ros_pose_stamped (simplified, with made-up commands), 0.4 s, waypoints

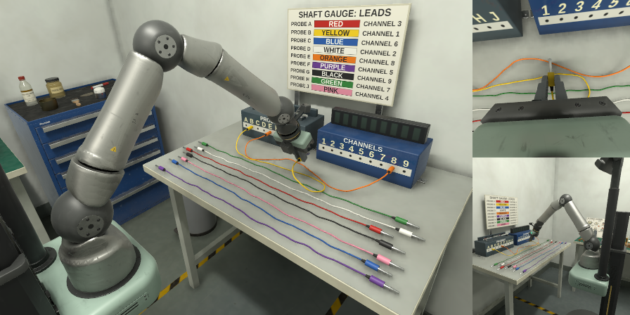R 671 -122 82, 50 0 -87, 0 -100 0, 13. Base. Camera -68 -597 557, 60 64 -47, 70 -71 -7
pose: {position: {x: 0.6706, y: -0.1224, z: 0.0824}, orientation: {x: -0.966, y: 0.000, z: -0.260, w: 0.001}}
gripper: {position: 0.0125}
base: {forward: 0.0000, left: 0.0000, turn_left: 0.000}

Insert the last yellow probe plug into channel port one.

pose: {position: {x: 0.7416, y: -0.1230, z: 0.0760}, orientation: {x: -0.965, y: -0.004, z: -0.262, w: 0.002}}
gripper: {position: 0.0005}
base: {forward: 0.0001, left: 0.0000, turn_left: 0.000}
